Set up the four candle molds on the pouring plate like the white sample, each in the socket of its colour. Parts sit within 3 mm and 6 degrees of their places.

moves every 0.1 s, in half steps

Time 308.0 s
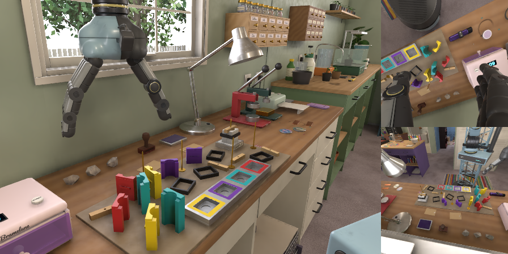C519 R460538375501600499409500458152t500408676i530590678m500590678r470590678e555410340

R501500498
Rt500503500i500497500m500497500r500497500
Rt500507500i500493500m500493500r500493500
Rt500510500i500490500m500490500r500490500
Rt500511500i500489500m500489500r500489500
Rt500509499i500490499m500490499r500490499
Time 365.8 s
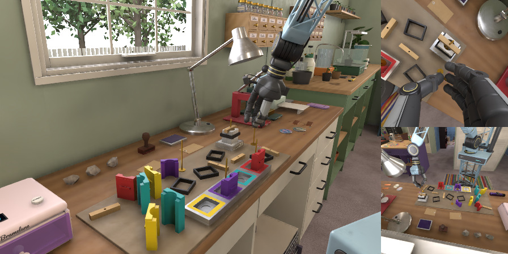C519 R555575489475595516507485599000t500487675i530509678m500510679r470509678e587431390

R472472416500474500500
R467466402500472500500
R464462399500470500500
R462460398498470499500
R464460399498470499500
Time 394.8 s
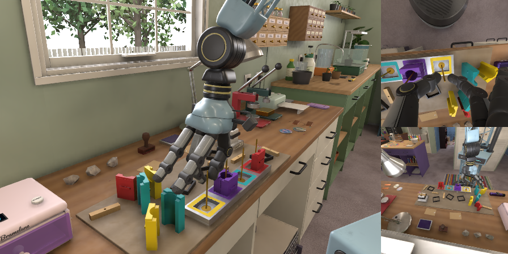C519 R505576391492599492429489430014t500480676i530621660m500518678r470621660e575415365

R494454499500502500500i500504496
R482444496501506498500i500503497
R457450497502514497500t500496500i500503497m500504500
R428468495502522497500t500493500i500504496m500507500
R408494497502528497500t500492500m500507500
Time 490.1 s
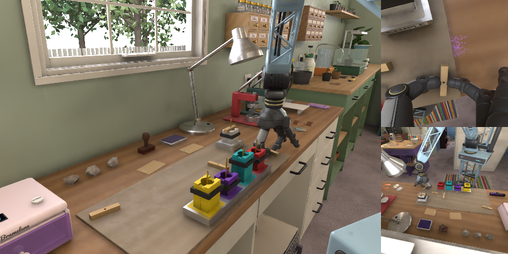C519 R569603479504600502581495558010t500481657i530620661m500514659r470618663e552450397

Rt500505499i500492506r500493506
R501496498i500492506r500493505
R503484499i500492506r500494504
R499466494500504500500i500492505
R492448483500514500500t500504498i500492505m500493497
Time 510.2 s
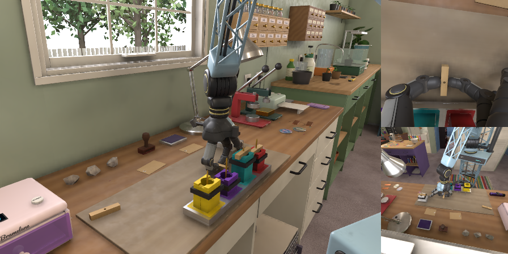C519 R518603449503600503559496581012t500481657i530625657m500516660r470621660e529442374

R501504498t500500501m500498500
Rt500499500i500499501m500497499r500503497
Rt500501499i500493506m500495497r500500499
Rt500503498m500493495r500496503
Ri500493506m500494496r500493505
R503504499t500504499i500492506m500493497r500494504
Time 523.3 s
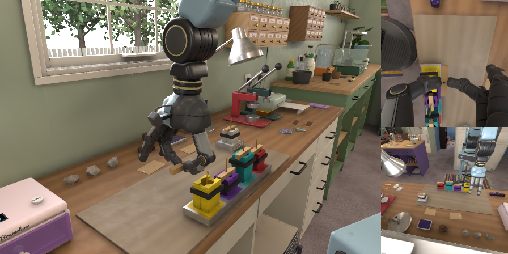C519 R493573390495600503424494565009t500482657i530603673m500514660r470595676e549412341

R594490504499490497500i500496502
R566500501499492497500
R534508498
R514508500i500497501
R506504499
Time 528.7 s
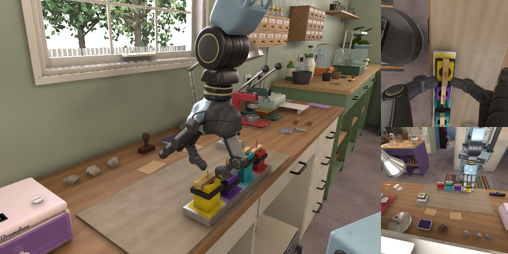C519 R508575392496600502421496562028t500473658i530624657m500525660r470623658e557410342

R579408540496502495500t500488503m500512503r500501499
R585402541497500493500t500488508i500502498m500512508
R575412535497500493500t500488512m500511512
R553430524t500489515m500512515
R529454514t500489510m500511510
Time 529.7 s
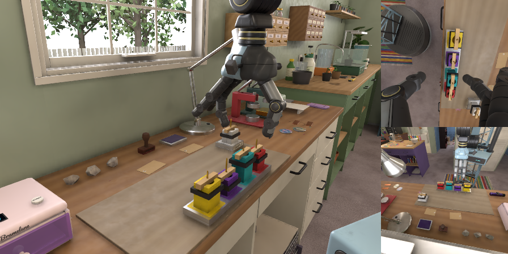C519 R527550402500600500421500562088t500443676i530623659m500555678r470624657e576402331

hold
Rt500499500
hold
hold
hold
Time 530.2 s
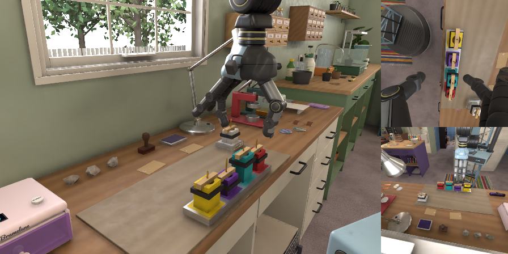C519 R527550402500600500421501562090t500442676i530623659m500555678r470624657e576402331

hold
hold
hold
hold
hold
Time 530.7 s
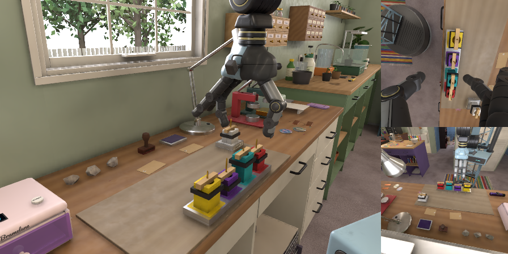C519 R527550402500600500421501562090t500442676i530623659m500555678r470624657e576402331

done
